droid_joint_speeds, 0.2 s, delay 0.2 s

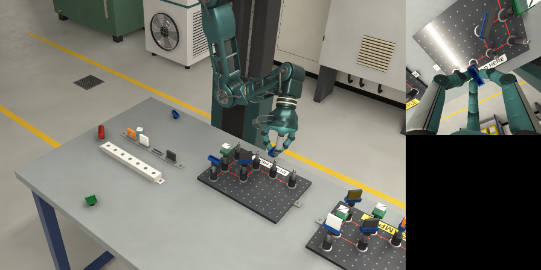R joints -87 8 123 -35 -107 -142, 159 324 980, 1 -6 -100, -87 -50 2, 12, tips 0 -12 151, 18 10 153, -9 5 151. Torso joints 762. Base. Camera 1097 783 1768, -63 -51 -59, -64 77 2

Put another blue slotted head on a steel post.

[-0.02, 0.00, -0.02, 0.00, 0.01, 0.02, 1.00, 0.000, 0.000, 0.000, 0.000, 0.000, 0.000, 0.000, 0.000, 0.000, 0.000, 0.000, 0.000, 0.00]
